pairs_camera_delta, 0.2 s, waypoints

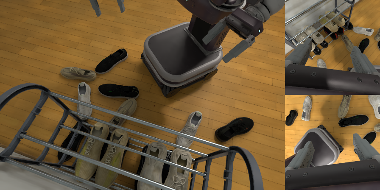R -129 -337 655, 21 67 71, -96 2 28, 94. L 239 -150 533, -69 63 36, -38 -73 57, 94. Camera 1063, 0 -44 -90

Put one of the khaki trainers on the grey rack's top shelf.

R: position x=+0 y=+19 z=+38 | L: position x=+0 y=+18 z=+37
